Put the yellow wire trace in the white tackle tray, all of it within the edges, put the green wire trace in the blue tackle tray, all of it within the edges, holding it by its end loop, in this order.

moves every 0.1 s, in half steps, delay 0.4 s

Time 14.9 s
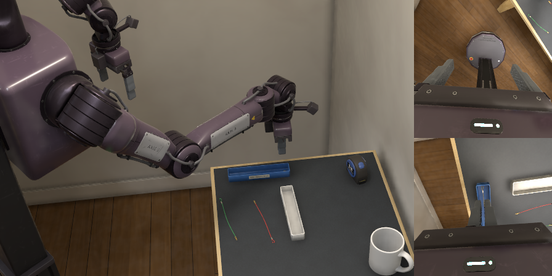C541 R525813584500600500504500400005e459751521 L420744581500600500568500427110e366641623

R486550494500498500500
R492544496
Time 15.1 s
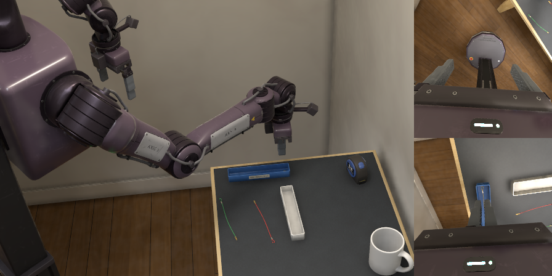C541 R524815584500600500504500400005e459751521 L419744581500600500568500427110e366641623

R496534498
R496526498
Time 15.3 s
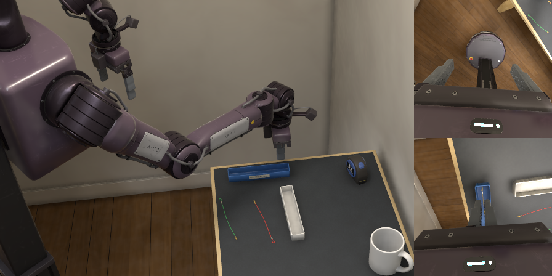C541 R523821584500600500504500400005e458751521 L420744581500600500568500427110e366641623

R498520500
R498516502
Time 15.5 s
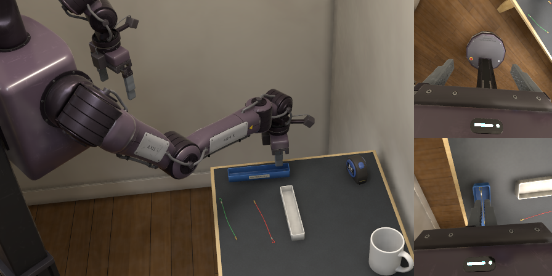C541 R522826583500600500505500400005e459751521 L419744581500600500568500427110e366641623

R498512502
R498510500
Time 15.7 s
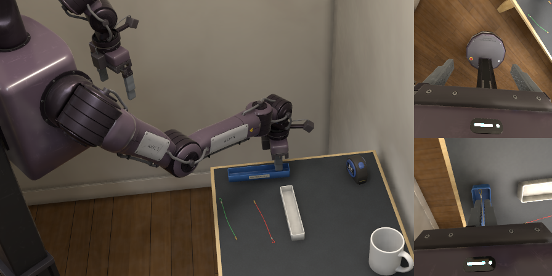C541 R522829583500600500505500400005e459750522 L420744581500600500568500427110e366641623

R498506500
R498504498
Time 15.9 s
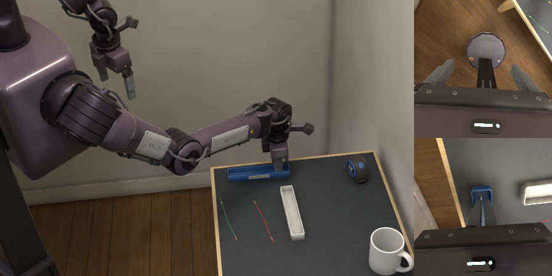C541 R522831584500600500505500400005e460749523 L420744581500600500568500427110e366641623

R498502498
R496502496
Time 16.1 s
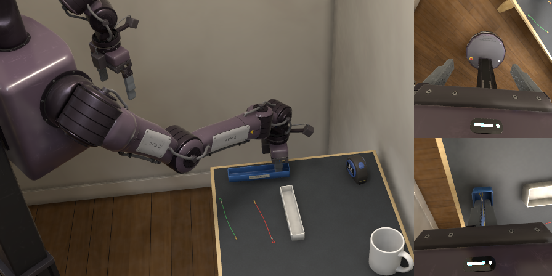C541 R522833584500600500505500400005e461748523 L420744581500600500568500427110e366641623

R496502496
hold
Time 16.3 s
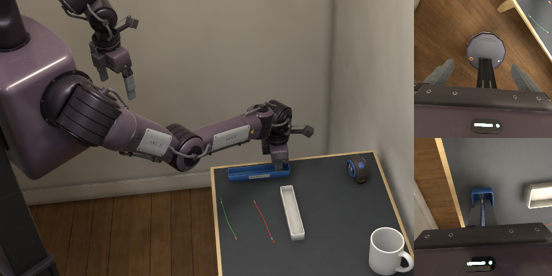C541 R522834584500600500505500400005e461748524 L420744581500600500568500427110e366641623

R496502496500500500494
hold
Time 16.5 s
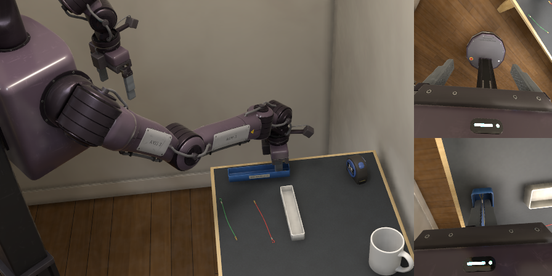C541 R522834584500600500505500400005e461748524 L419744581500600500568500427110e366641623

hold
hold
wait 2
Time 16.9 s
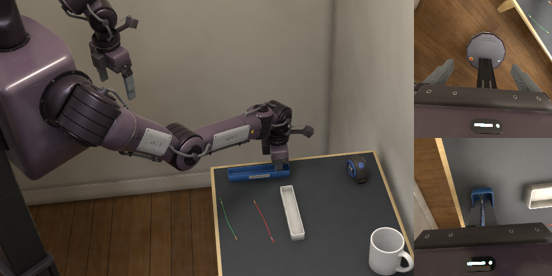C541 R522834584500600500505500400005e461748524 L419744581500600500568500427110e366641623

R496492498
R496476498
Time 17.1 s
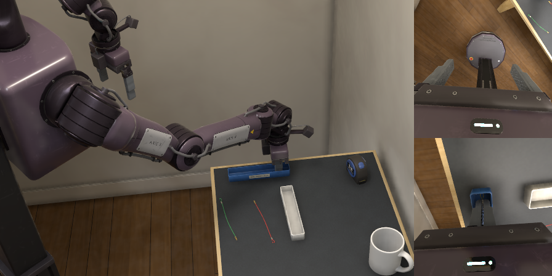C541 R522834584500600500505500400001e461748524 L419744581500600500568500427110e366641623

R498450498
R498430496
R498426494500498500500
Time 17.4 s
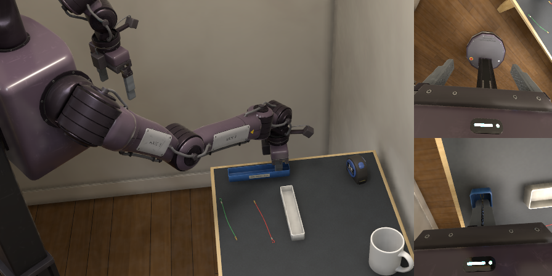C541 R522834584500600500505500400001e461748524 L419744581500600500568500427110e366641623

R498430494498492502500
R500450490498480502500
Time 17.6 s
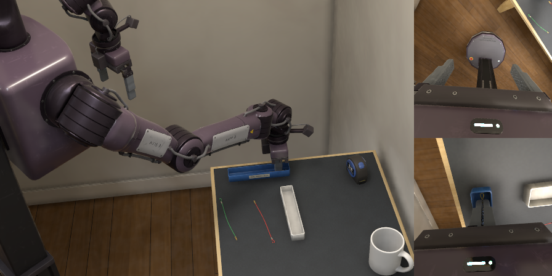C541 R522830584500600500505500400001e459750522 L420745581500600500568500427110e366641623

R502472486500468500500
R504488478500456500500
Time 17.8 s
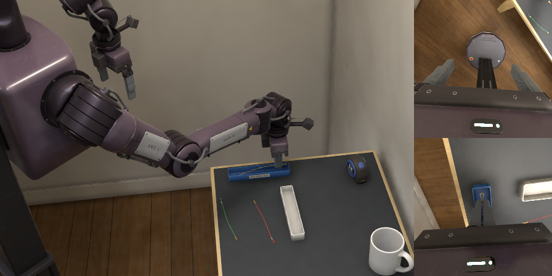C541 R522822584500600500505500400001e457752520 L420744581500600500568500427110e366641623

R503494472500444500500
R503498470500438500500
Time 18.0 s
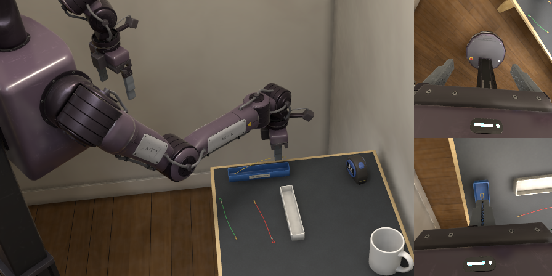C541 R522817584500600500508500400001e457752520 L419744581500600500568500427110e366641623

R503498468500436500500
R505498468500436500500
